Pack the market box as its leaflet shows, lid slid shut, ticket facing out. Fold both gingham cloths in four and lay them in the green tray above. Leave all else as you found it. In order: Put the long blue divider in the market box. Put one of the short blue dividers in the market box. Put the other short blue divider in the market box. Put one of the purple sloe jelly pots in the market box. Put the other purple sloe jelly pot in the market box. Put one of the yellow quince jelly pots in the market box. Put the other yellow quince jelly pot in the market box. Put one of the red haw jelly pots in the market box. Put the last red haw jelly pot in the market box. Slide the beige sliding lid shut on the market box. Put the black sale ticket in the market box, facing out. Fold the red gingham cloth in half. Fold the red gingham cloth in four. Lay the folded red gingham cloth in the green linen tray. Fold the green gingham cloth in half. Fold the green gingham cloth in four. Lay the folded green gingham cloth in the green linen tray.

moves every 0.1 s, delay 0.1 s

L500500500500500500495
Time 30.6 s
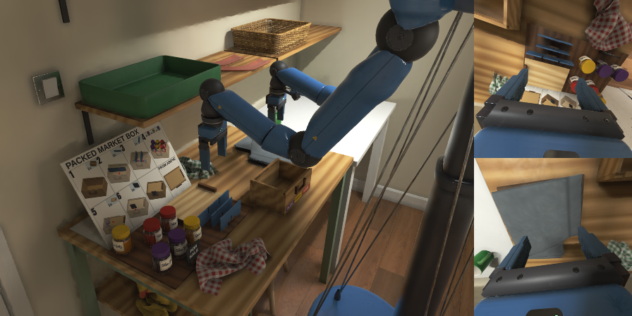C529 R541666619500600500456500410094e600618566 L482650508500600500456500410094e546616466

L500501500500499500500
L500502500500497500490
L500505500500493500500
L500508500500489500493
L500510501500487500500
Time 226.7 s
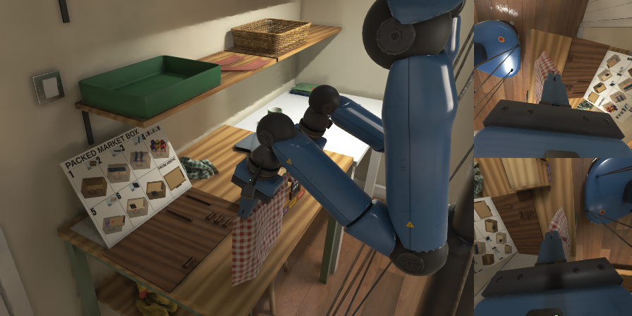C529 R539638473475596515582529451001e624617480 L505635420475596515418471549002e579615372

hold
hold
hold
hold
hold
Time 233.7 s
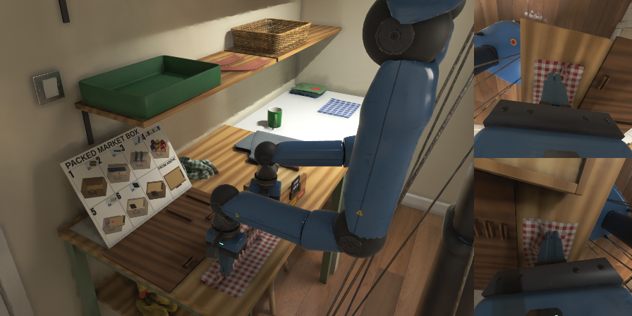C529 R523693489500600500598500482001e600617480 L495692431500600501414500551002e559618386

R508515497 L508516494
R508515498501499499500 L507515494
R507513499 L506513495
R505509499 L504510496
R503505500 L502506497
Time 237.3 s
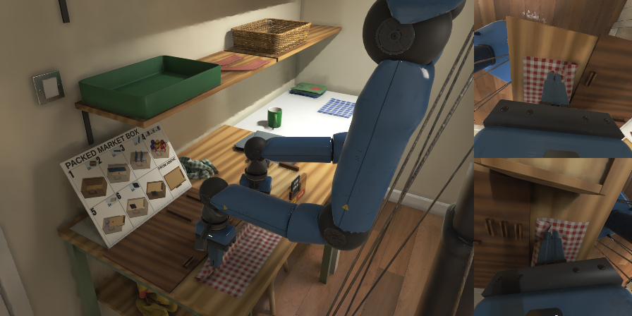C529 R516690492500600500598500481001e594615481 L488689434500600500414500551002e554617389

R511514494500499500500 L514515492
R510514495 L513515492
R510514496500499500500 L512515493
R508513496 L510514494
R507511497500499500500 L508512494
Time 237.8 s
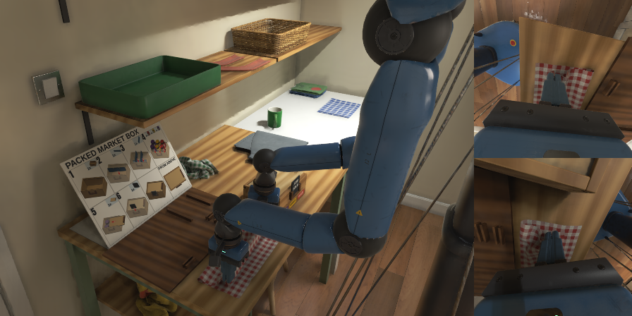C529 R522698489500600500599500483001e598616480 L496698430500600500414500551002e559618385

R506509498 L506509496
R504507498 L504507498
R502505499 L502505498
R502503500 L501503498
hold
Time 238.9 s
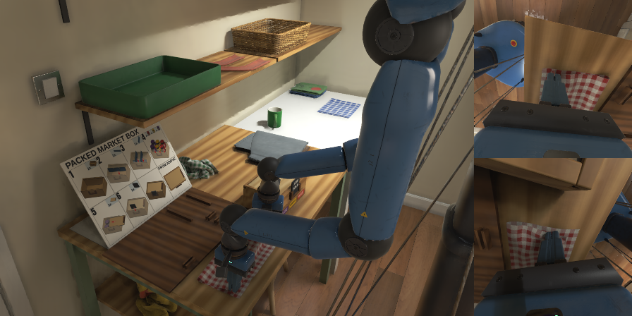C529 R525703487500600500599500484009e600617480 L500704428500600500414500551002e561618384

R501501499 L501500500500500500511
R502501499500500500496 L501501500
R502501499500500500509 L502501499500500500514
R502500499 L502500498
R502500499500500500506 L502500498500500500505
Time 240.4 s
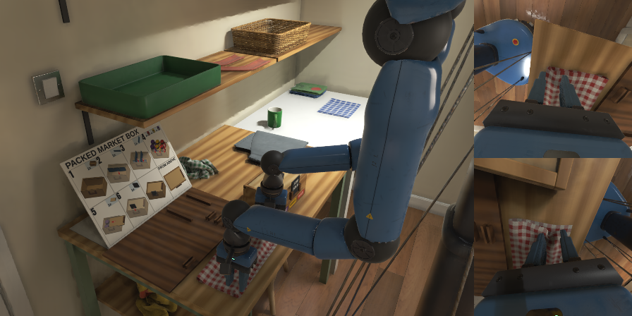C529 R527696486500600500598500482030e604617479 L501699427500600500411500545030e564618382

R500467503500504499500 L497484501500491500500
R501467508500506499500 L497487501500489500500
R502467513500508500500 L497492501500487499500
R504467516500509500500 L496496502500486500503
R504467518500510499500 L496498502500486500500
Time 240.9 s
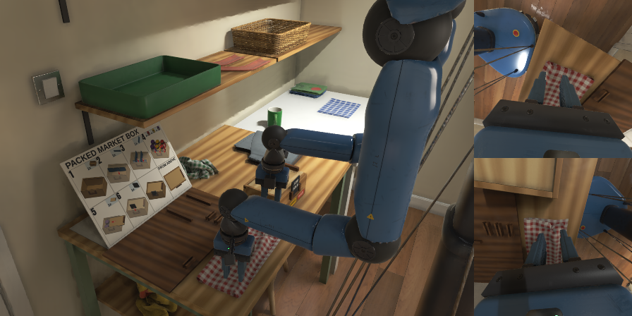C529 R528677490500600500596500471030e607618479 L499692427500600500403500525030e564618382

R506469520500510499500 L496499502500486500500
R507472522500510500500 L496499502500486500500
R509479526500510500500 L496499502500486500500
R512486532500509499500 L496499502500485500500
R515492535500509499500 L496499502500485500500
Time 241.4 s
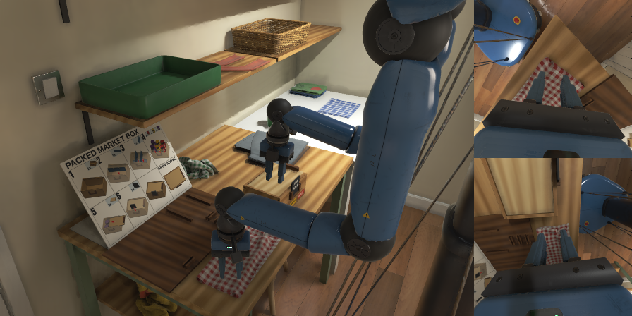C529 R532662503500600499588500453030e607618480 L497691428500600500400500498033e562618383

R517495537501509500500 L496499502500485500500
R517497538501508500500 L496499502500486500503
R517497538500508500500 L496499502500486500500
R517497538500508500500 L496498502500485500504
R517497539501508499500 L496498502500485500500
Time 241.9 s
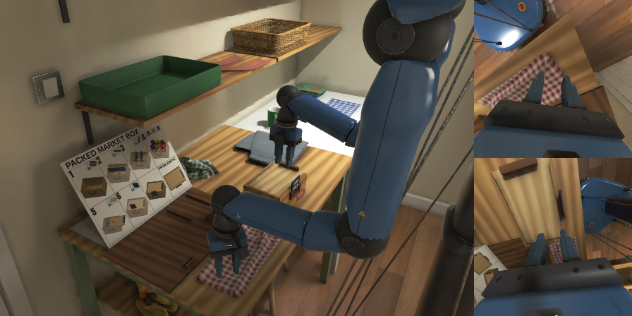C529 R541660524499600499580500439030e607617482 L495691430500600500405500470037e560618385

R517497538501508499500 L496499502500486500500
R516497535501508500500 L496499502500486500500
R514498529501507500500 L496499502500485500500
R510498521500505499500 L496499502500485500500
R505498513 L496499501500486500505
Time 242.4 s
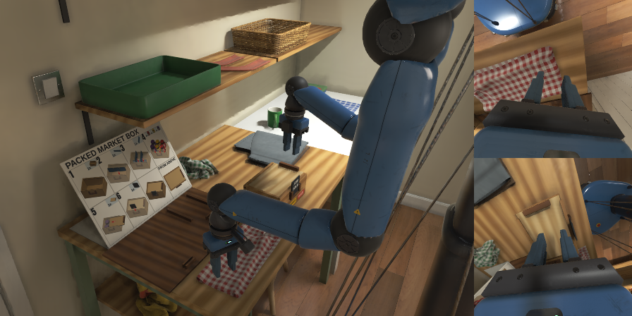C529 R549658543500600500570500429030e605617487 L492690431500600500417500444037e558618386

R502499505501501500500 L496499501500486500500
L496499502500485500503
R500500499 L496499502500485500500
L497499502500486500500
L497498502500487500500
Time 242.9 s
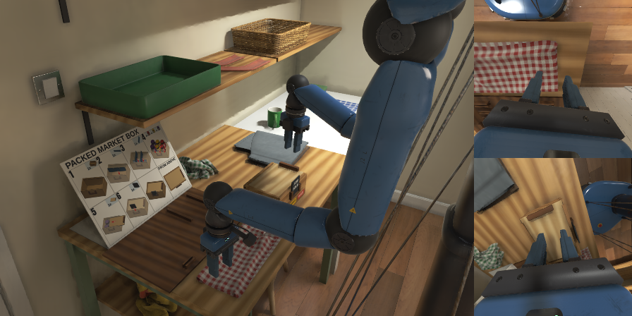C529 R550658545500600500569500427030e604617489 L490690432500600500436500423042e556618388

L497499501500489500500
L498499501500492500500
L499499501500496500500
hold
L500500499
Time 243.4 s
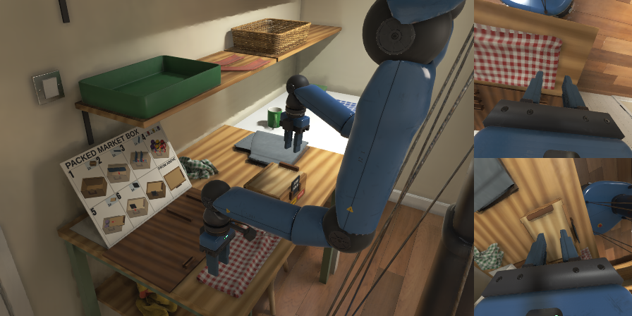C529 R550658545500600500569500427030e604617489 L489689432500600500449500414040e555618388

hold
hold
hold
L500503500
L500506501500500500503
L500511501501500500500
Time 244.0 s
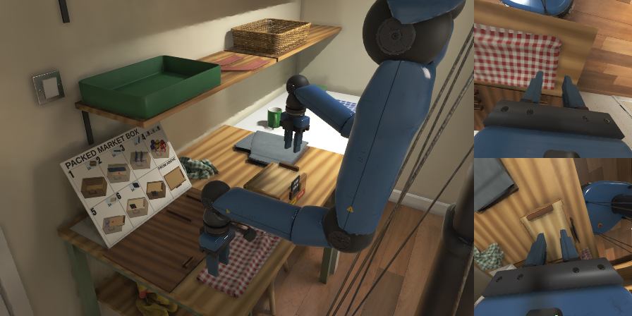C529 R550658545500600500569500427030e604617489 L489690432500600500449500414040e555618388

L500515501501500499497
L500517501501500499500
L499518501502500500500
L499518500502500500500
L500516500
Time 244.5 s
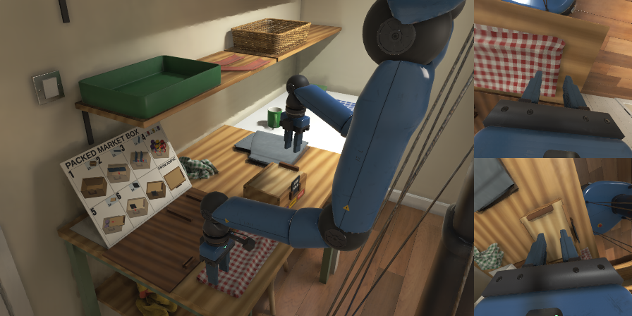C529 R550658545500600500569500427030e604617489 L489698433501600502449502414043e553617390

L501512501
L500508501
L500506500
L500505500501500499500
L500504500
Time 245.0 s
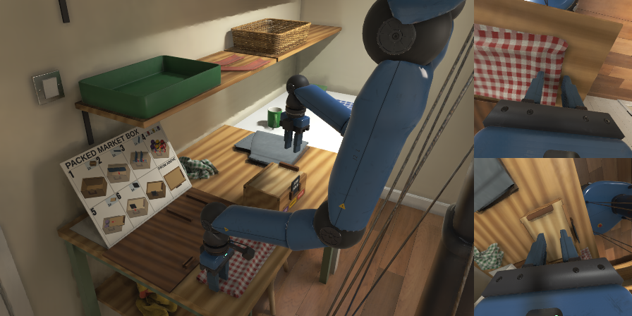C529 R550658545500600500569500427030e604617489 L489705433501600503449503414037e551617391

L500504500500500500500
hold
L500501500
hold
hold
L500501499500500500495
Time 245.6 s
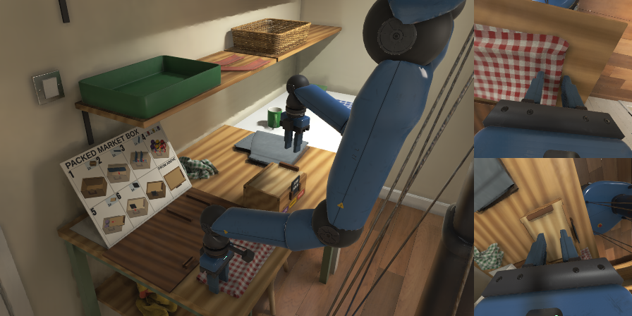C529 R550658545500600500569500427030e604617489 L489707433502600503449504414037e550617391

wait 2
L500501500500500500505
L500501500500500500514
hold
L500501500500500500494
hold
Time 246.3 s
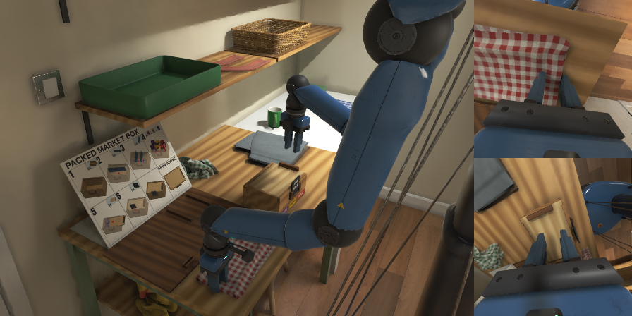C529 R550658545500600500569500427030e604617489 L489707433502600503449504414035e550617391

L500501500500500500481
L501501500
L501501501501500499474
L502501502
L501501502501500500493
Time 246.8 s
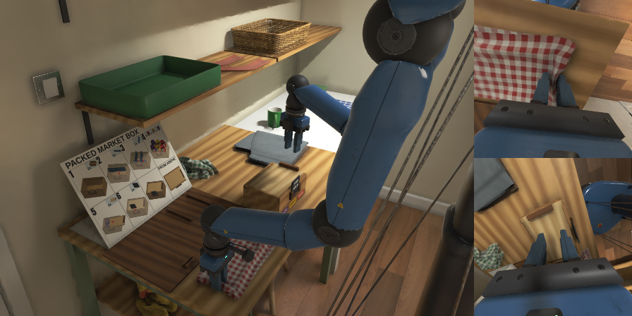C529 R550658545500600500569500427030e604617489 L489707434503600504449505414019e550617391

L501501502
L501501501501500500497
L502501502
L502501502500500499497
hold
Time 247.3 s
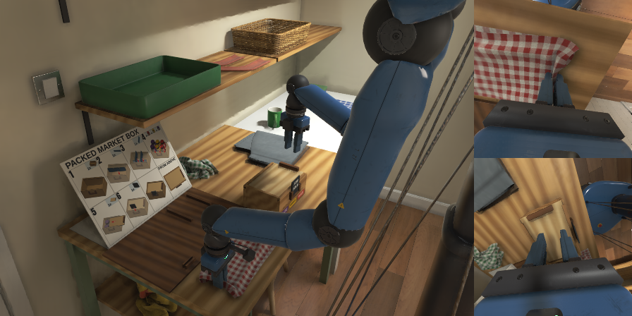C529 R550658545500600500569500427030e604617489 L490706435503600505449506414006e550617391

L501501502501500500500
L502501503
L502501502501500499500
L502501502501500499490
hold
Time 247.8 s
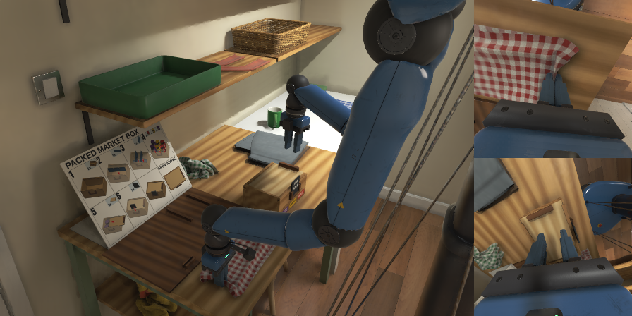C529 R550658545500600500569500427030e604617489 L490706436504600507449508414004e550617391

L501501501
L501501502
L501501502501500499500
L501501501
hold
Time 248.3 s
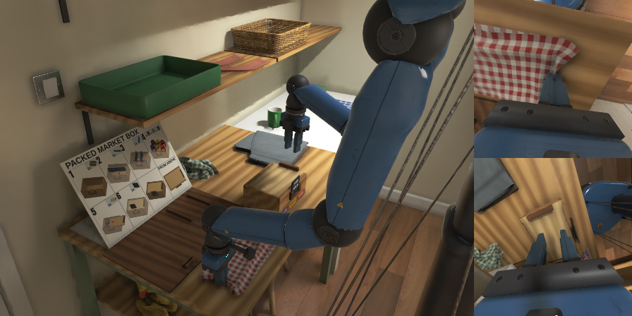C529 R550658545500600500569500427030e604617489 L491706436504600508449509414004e550617392

L501501500
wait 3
L501500501
L502498501
L502494502
L502490504501500499500
L504487506502500499500
L505484508502500499500
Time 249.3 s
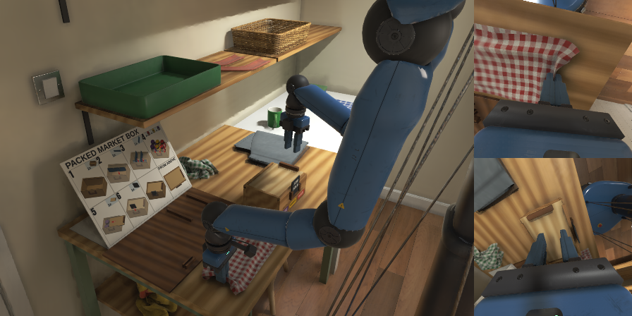C529 R550658545500600500569500427030e604617489 L491704438505600508449510414004e551617391

L506483510502500499500
L507482511
L508482512501500499500
L508481514
L509481516500500500500
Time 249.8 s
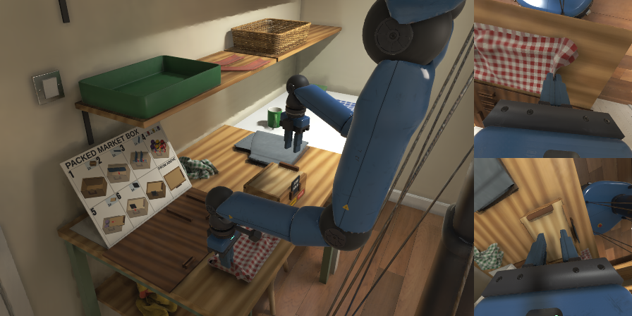C529 R550658545500600500569500427030e604617489 L495695443506599511449513415004e553617390

L509482516499500500500
L510483516498500501500
L510484517498500501500
L510486517497500501500
L510487518497500502500
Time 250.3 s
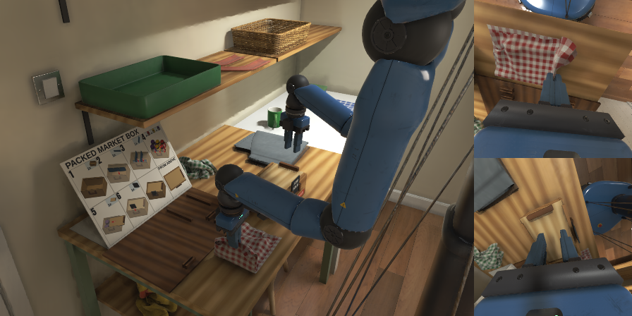C529 R550658545500600500569500427030e604617489 L500685452505599509449510414004e554617391

L511489517496500502500
L511492517496500502500
L509496517496500503500
L510500516495500503500
L510504516495500502500
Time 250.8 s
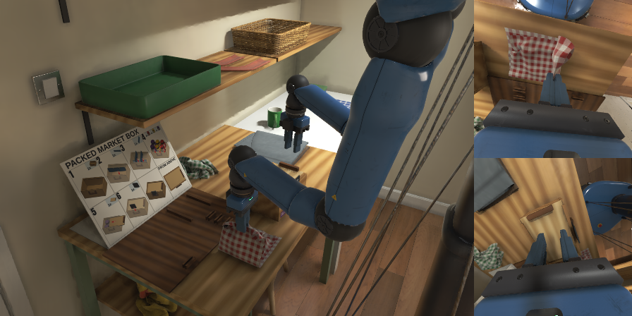C529 R550658545500600500569500427030e604617489 L506680462500600501449501414004e552617396

L510507516496500502500
L510510517497500503500
L510512517496500503500
L510513517496500502500
L510515517497500502500
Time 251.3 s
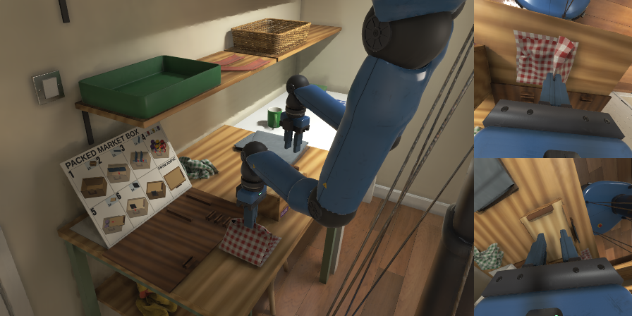C529 R550658545500600500569500427030e604617489 L511684471495600493449491414004e550615405

L510516516498500502500
L509515515498500501500
L508515513498500501500
L508515512498500501500
L507514511499500501500
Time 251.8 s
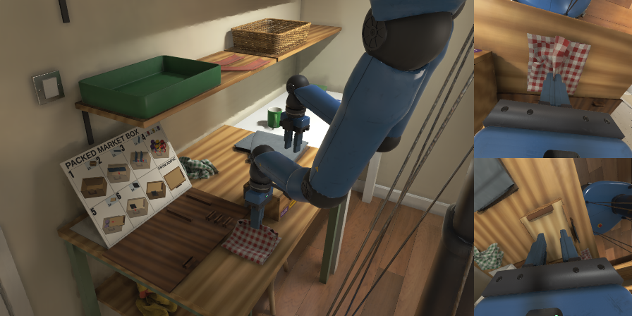C529 R550658545500600500569500427030e604617489 L516693480492599487450485415004e548611416

L506512510499500501500
L505510508
L504508506
L502505504
L501503502
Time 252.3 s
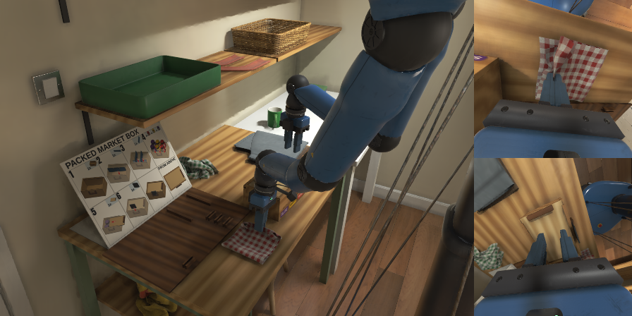C529 R550658545500600500569500427030e604617489 L519700485491599485450483415004e547607425

hold
hold
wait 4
L500500500500500500515
L500501500501500500505
L500502501502500499500
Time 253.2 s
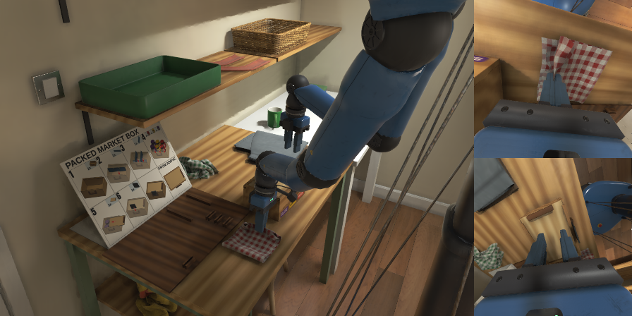C529 R550658545500600500569500427030e604617489 L520701486491599486450483415004e547607426

L501502501502500498515
L501502501503500498500
L501502502503500498510
L502501503504500498500
L503500504504500498506
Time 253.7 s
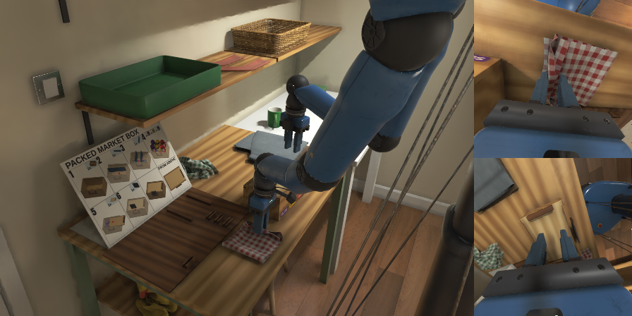C529 R550658545500600500569500427030e604617489 L520702486494599490450489414029e546607425

L504500504504500497500
L503500506505500497500
L503500505505500497500
L504500506506500497500
L504500506506500497500
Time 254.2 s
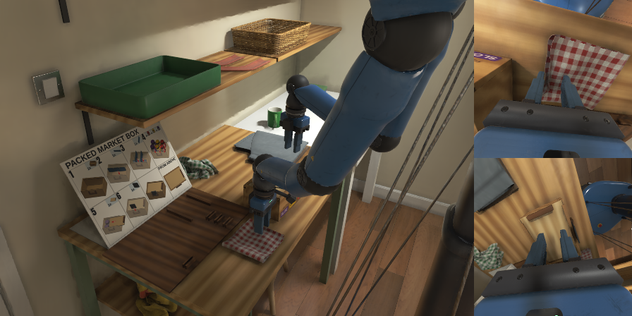C529 R550658545500600500569500427030e604617489 L522702489499600499449499414035e546609422

L504500506506500496503
L504499507505500496500
L504498507505500497500
L503497506504500498500
L502495502502500499500
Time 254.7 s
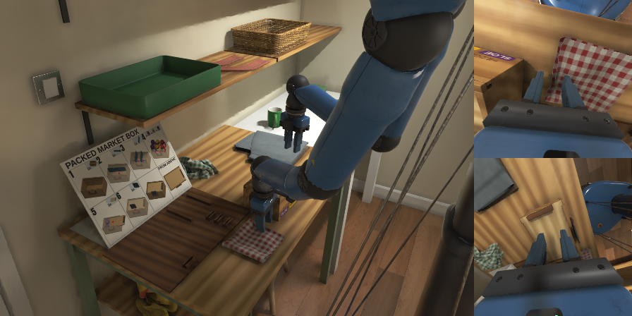C529 R550658545500600500569500427030e604617489 L524702493506599510450511414038e547610420

L501490499
L499485497
L497482495499500501500
L495483492498500501500
L492486487498500501500
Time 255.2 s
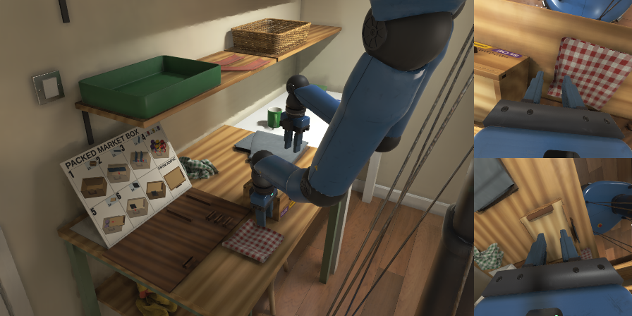C529 R550658545500600500569500427030e604617489 L524696492506599511450512415038e548612416

L488490481498500501504
L485495476498500501500
L482498472498500501500
L482499471498500501500
L482499471498500501500
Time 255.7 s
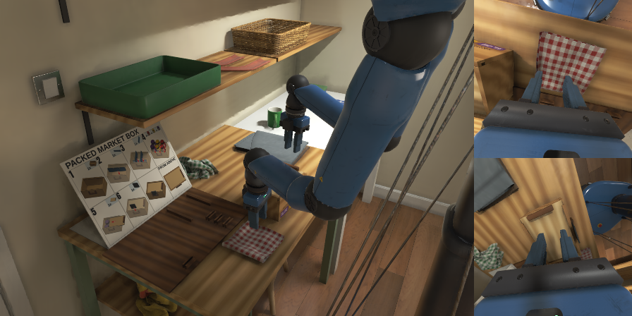C529 R550658545500600500569500427030e604617489 L516691481504600508449509414042e549614407

L482499472
L484499474499500501500
L488500480
L492500488499500501503
L496499494
